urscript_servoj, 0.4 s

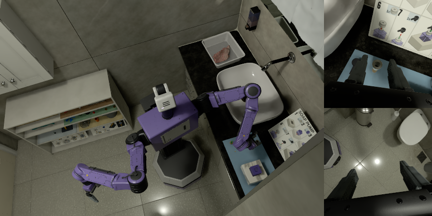R joints 117 9 -103 125 -142 125 135, 192 -570 321, 44 1 -90, 65 -70 30, 94. L joints 131 66 17 126 -88 -114 6, 378 468 133, 4 74 -67, 100 -5 0, 46. Torso joints 798. Base. Camera 664 -180 1705, -48 12 -87, 48 86 -14
servoj([2.0347, 0.1519, -1.7959, 2.1896, -2.4855, 2.1812, 2.3644]) # right
rq_move(0) # right
servoj([2.2896, 1.1538, 0.3047, 2.2024, -1.5433, -1.9931, 0.1027]) # left
rq_move(131) # left
set_torso([0.798])
set_base([0.000, 0.000, 0.0000])

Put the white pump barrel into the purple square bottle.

servoj([2.0336, 0.1543, -1.7942, 2.1869, -2.4839, 2.1813, 2.3652]) # right
servoj([2.2064, 1.1487, 0.3048, 2.1384, -1.6374, -1.9003, 0.0671]) # left
set_base([0.000, 0.000, 0.0001])
